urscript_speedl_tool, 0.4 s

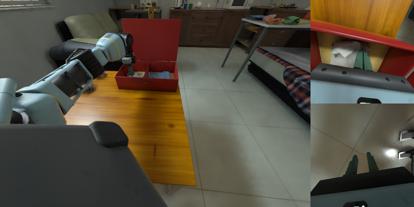R 311 530 -85, -1 100 1, -77 0 -64, 27. L -173 371 688, 0 100 4, 10 -4 99, 2. Base. Head 50 45. Camera 957, 0 71 71, 100 0 0

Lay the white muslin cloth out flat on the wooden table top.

speedl(in_tool([0.000, 0.000, 0.000, 0.00, 0.00, 0.00]), a=5) # right
rq_move(192) # right
speedl(in_tool([-0.029, -0.017, -0.050, 0.00, 0.00, 0.00]), a=5) # left
rq_move(247) # left
set_base([0.000, 0.000, 0.000])
set_head([0.00, 0.00])
